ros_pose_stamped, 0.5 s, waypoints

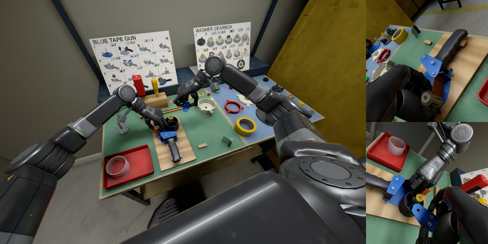R 463 -210 156, 0 1 -100, 32 95 1, 18, tips 18 24 106, 17 69 108, 6 45 64, -10 42 58, -22 41 52. L 462 -50 61, 0 1 -100, 44 90 0, 23, tips 15 -27 124, 24 -64 125, 6 -66 125, -10 -40 59, -21 -40 54. Base. Head -22 51. Camera 68 -31 578, 58 -24 -78, -38 -93 0
right_pose: {position: {x: 0.4625, y: -0.2095, z: 0.1559}, orientation: {x: 0.161, y: 0.987, z: 0.004, w: 0.001}}
right_gripper: {position: 0.0182}
right_thumb: {thumb_x: 0.0177, thumb_y: 0.0237, thumb_z: 0.1062}
right_index: {index_x: 0.0170, index_y: 0.0692, index_z: 0.1075}
right_middle: {middle_x: 0.0062, middle_y: 0.0446, middle_z: 0.0644}
right_ring: {ring_x: -0.0096, ring_y: 0.0418, ring_z: 0.0580}
right_little: {little_x: -0.0217, little_y: 0.0413, little_z: 0.0521}
left_pose: {position: {x: 0.4624, y: -0.0496, z: 0.0612}, orientation: {x: -0.227, y: -0.974, z: -0.003, w: 0.002}}
left_gripper: {position: 0.0228}
left_thumb: {thumb_x: 0.0152, thumb_y: -0.0271, thumb_z: 0.1242}
left_index: {index_x: 0.0237, index_y: -0.0640, index_z: 0.1255}
left_middle: {middle_x: 0.0064, middle_y: -0.0659, middle_z: 0.1248}
left_ring: {ring_x: -0.0097, ring_y: -0.0398, ring_z: 0.0592}
left_little: {little_x: -0.0212, little_y: -0.0399, little_z: 0.0536}
base: {forward: 0.0000, left: 0.0000, turn_left: 0.000}
head: {pan: -0.388, tilt: 0.885}

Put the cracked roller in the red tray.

right_pose: {position: {x: 0.4625, y: -0.2096, z: 0.1560}, orientation: {x: 0.161, y: 0.987, z: 0.004, w: 0.002}}
right_gripper: {position: 0.0150}
right_thumb: {thumb_x: 0.0176, thumb_y: 0.0249, thumb_z: 0.1053}
right_index: {index_x: 0.0180, index_y: 0.0642, index_z: 0.1065}
right_middle: {middle_x: 0.0062, middle_y: 0.0447, middle_z: 0.0644}
right_ring: {ring_x: -0.0098, ring_y: 0.0412, ring_z: 0.0587}
right_little: {little_x: -0.0214, little_y: 0.0413, little_z: 0.0520}
left_pose: {position: {x: 0.4631, y: -0.0496, z: 0.1096}, orientation: {x: -0.228, y: -0.974, z: -0.002, w: 0.001}}
left_gripper: {position: 0.0080}
left_thumb: {thumb_x: 0.0161, thumb_y: -0.0381, thumb_z: 0.1214}
left_index: {index_x: 0.0229, index_y: -0.0580, index_z: 0.1235}
left_middle: {middle_x: 0.0062, middle_y: -0.0617, middle_z: 0.1236}
left_ring: {ring_x: -0.0097, ring_y: -0.0408, ring_z: 0.0570}
left_little: {little_x: -0.0211, little_y: -0.0408, little_z: 0.0522}
base: {forward: 0.0000, left: 0.0001, turn_left: 0.000}
